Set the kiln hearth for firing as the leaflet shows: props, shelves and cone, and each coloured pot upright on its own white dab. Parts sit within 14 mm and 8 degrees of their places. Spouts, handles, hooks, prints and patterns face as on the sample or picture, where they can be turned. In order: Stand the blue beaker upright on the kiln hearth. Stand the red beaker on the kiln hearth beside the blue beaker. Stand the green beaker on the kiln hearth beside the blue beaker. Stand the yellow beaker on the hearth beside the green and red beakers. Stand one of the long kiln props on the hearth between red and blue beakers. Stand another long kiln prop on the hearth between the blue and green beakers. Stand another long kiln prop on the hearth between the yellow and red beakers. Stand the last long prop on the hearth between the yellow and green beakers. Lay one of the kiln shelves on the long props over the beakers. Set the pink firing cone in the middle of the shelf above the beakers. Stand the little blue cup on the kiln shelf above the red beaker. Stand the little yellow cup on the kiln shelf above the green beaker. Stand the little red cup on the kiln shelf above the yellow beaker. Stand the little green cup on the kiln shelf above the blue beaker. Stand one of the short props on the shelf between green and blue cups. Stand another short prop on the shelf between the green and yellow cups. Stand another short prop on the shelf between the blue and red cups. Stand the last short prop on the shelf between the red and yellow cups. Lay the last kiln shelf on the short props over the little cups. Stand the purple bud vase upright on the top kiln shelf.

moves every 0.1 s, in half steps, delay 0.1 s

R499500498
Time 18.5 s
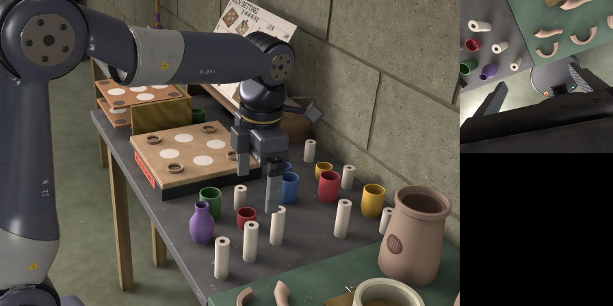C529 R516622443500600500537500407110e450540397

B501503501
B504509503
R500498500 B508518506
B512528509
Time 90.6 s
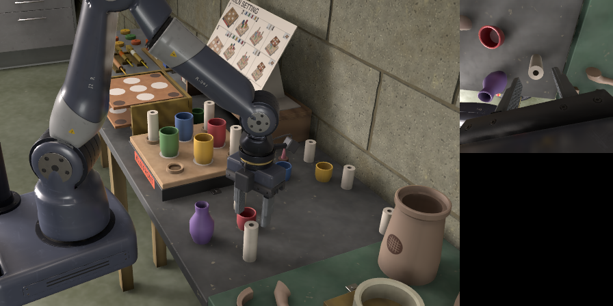C529 R517659476500600500577501437055e457543481

hold
hold
R498500501
R500500503
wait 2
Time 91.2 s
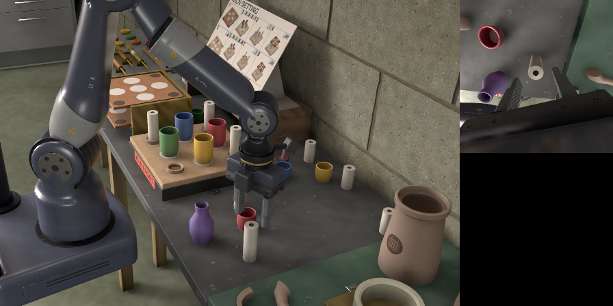C529 R517659476500600500577500437055e457543481

hold
R498516501
R500534503
R501548502
R500552500500500500469
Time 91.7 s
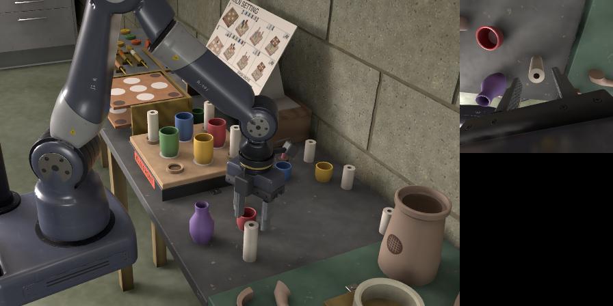C529 R518664476500600500577500437055e461545481

R500542500
R500526500
R499512498
hold
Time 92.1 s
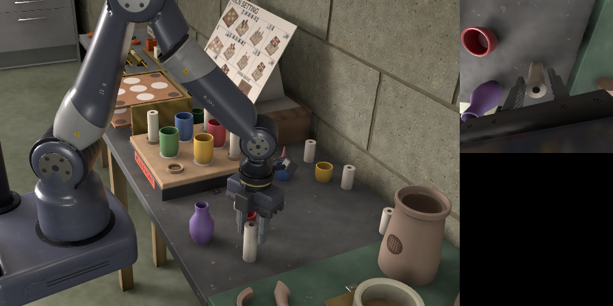C529 R518672477499600500577500437036e466547480

hold
hold
R498500501500500500495
hold
hold
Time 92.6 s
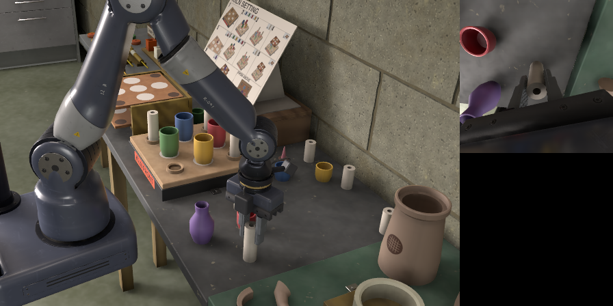C529 R518672476500600500577500437028e466547480

hold
R500482500
R500458500
R500432500
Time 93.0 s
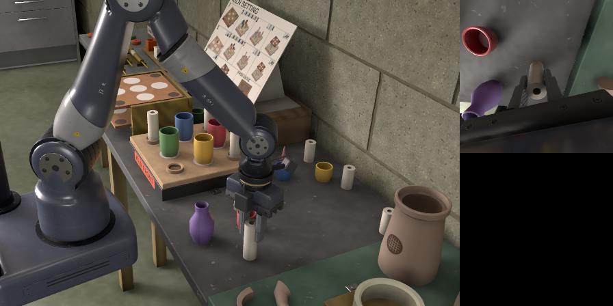C529 R518670477500600500577500437028e465547480

R495416504
R483416524500494500500
R467428545500486500500
R454446564500480500500
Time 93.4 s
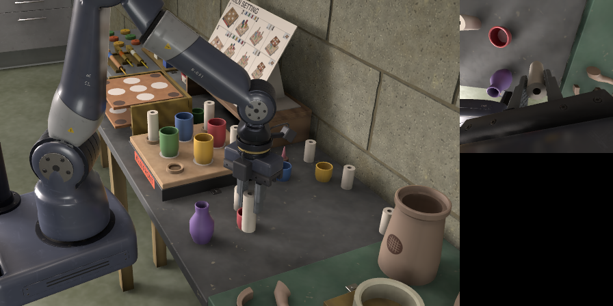C529 R515653480500600500579500439028e452541482

R448460576500476500500
R445474581500474500500
R444482583501472502500
R440488585501472502500
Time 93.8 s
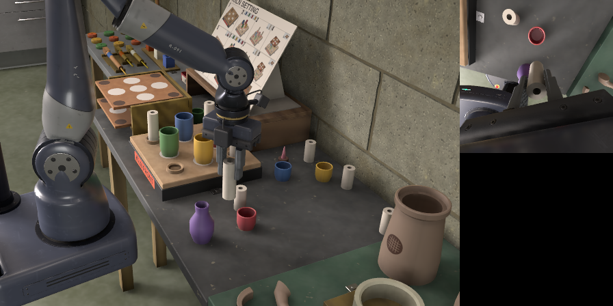C529 R504645496500600499589499454028e437538485

R440492585501472502500
R442498584503474500500
R440502585503474500500
R442504587501472502500
